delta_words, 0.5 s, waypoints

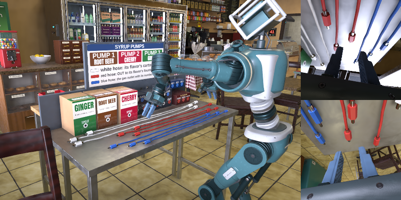R 446 423 1608, 39 84 38, -73 2 69, 30. L -14 423 1206, -43 84 -33, 60 -1 -80, 30. Base. Camera 1326, 0 27 96, 100 -2 0

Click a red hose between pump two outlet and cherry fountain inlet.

R right 12 down 44 away 9 tipaway 2 cw 5 L left 21 down 40 near 6 ccw 4 tipleft 2 B500500500
